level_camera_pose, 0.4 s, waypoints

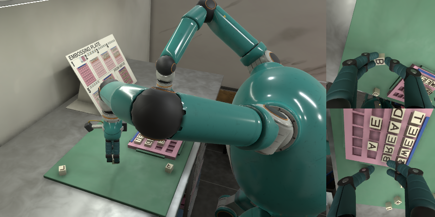R 27 561 860, 0 100 -1, -100 0 7, 27, tips 0 -23 145, 12 22 147, -12 22 147. L -129 559 633, -1 100 0, -9 0 100, 15, tips 0 17 144, 12 -12 145, -12 -18 146. Base. Camera 635, 3 51 86, 100 -6 0
R507640465500600499400500507027t500500500i500500500m500500500 L468640408499600500491500600015t500500500i500500500m500500500 B500500500

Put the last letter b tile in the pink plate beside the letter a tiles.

R502640485500600499403500474027m500501500 L486640429499600500564500577000t500492497i500502500m500511496
